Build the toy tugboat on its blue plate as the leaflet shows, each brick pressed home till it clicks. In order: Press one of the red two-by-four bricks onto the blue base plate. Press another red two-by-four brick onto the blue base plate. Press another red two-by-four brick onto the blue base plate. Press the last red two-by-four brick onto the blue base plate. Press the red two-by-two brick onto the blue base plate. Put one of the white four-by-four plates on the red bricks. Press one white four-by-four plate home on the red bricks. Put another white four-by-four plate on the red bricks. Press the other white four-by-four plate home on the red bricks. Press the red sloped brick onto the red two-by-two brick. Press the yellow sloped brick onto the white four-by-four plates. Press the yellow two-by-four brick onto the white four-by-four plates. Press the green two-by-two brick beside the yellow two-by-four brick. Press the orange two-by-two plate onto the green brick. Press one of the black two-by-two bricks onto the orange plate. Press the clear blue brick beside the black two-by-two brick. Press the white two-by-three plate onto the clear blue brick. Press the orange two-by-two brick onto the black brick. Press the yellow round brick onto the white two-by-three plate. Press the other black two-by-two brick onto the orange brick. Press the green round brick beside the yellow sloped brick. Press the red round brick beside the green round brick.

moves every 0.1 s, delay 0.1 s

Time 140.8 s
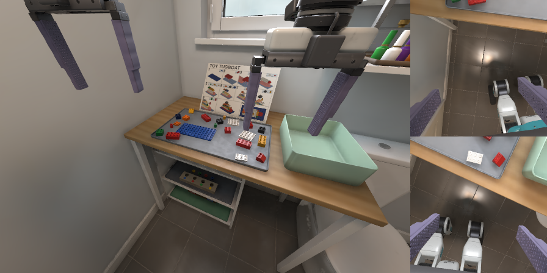C536 R541542313500600500599500486128e595488263 L447525328500600500599500486128e406480269 E508537

hold
R500498500 L500498500
R500492500e500492500 L500492500e500492500
R500484500e500483500 L500484500e500483500
R500477500e500478500 L500478500e500478500
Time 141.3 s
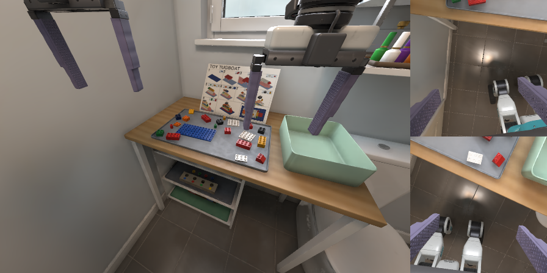C536 R541542313500600500599500486128e595488263 L447524328500600500599500486128e407480269 E508537

R500474500e499477500 L500474500e502478500
R500475500e499478500 L500474500e502478500
R500479500e500479500 L500478500e500479500
R500480500e500479500 L500480500e500479500
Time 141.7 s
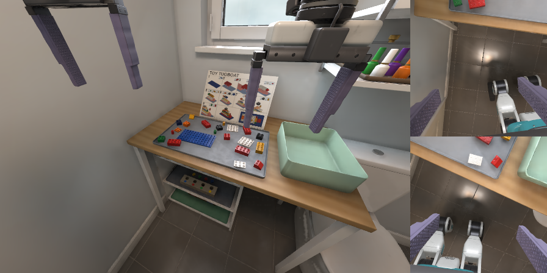C536 R541540313500600500599500486128e595488263 L447523328500600500599500486128e407480269 E508537

R500480500e500480500 L500481500e500480500
R500481500e500480500 L500481500e500481500
R500481500e500481500 L500481500e499481500
R500483500e501481500 L500483500e499481500
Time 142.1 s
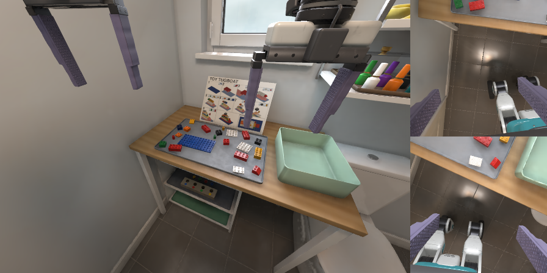C536 R541541313500600500599500486128e595489263 L447523328500600500599500486128e407481269 E508537

R500489500e502484501 L500489500e497483500
R500496500
hold
hold
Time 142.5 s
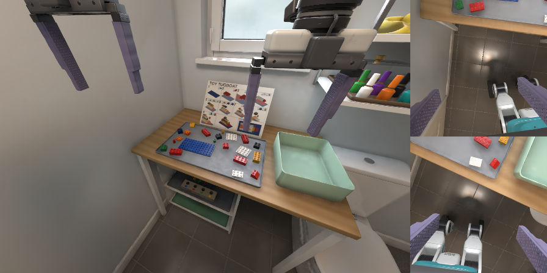C536 R541543313500600500599500486128e595488263 L447525328500600500599500486128e406480269 E508537

hold
hold
B501500498
L500499500 B509500490
B521500477
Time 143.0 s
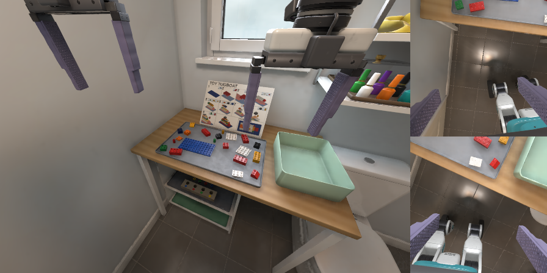C536 R541542313500600500599500486128e595488263 L447525328500600500599500486128e406480269 E508537

R502501502 B534499462
L502502504 B545498449
B554497439
L502500501 B560496433
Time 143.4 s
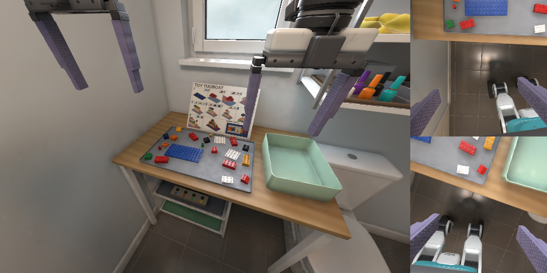C536 R541542313500600500599500486128e596488263 L448525328500600500599500486128e407480269 E508537

R501500501 B562496430
B562496430
R501500499 B558496434
B552497441
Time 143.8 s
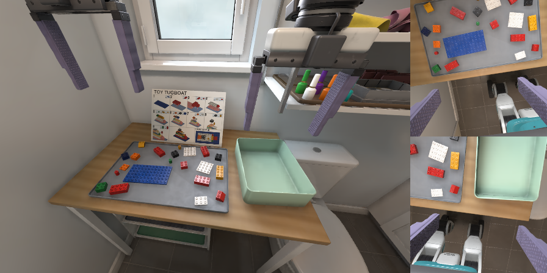C536 R541542313500600500599500486128e597488263 L448525328500600500599500486128e409480274 E508537

B543498450
B532499463
B519499477
R498499498 B507499491
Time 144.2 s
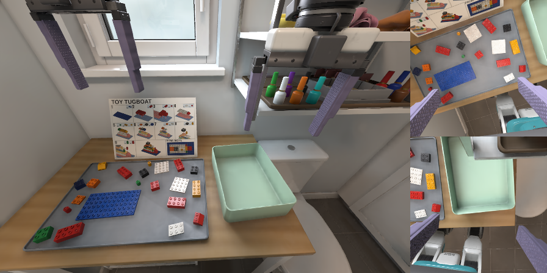C536 R541542313500600500599500486128e595488262 L448525328500600499599500486128e407480269 E508537

L498499497
hold
hold
R500500502
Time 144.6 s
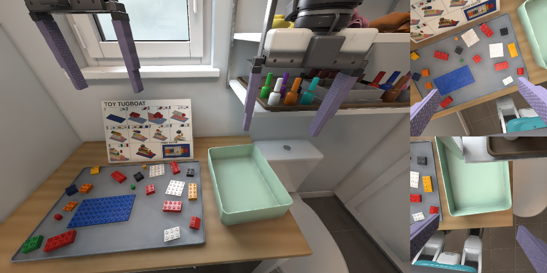C536 R541542313500600500599500486128e596489263 L447525328500600500599500486128e407480269 E508537

hold
hold
hold
E510501
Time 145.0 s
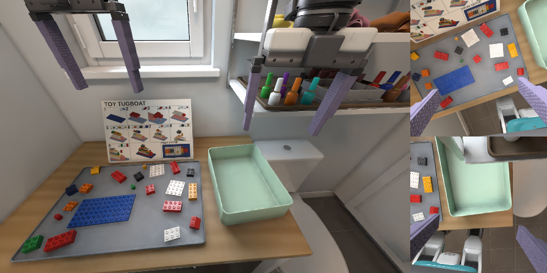C536 R541542313500600500599500486128e595488263 L447525328500600500599500486128e406480269 E508537

E535505
E564509
E583511
E580511
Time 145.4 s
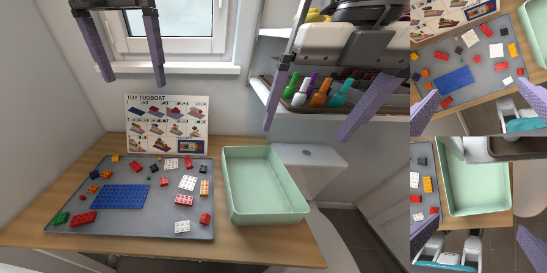C538 R558542303500600500594500465128e600488242 L470524337500600500594500465128e417479289 E520539

E555507
hold
hold
hold
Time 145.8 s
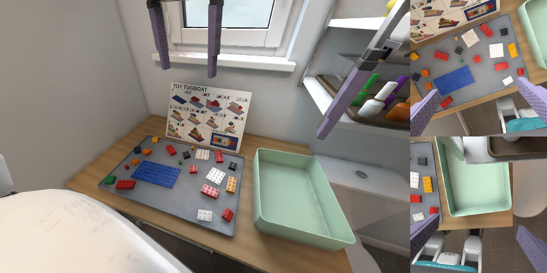C539 R571541291500600500586500448128e601487224 L491524341500600500586500448128e430479304 E531540

hold
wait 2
L493502498e491505503
L485507497500499500500e480512507
L474524495500496500500e466526514
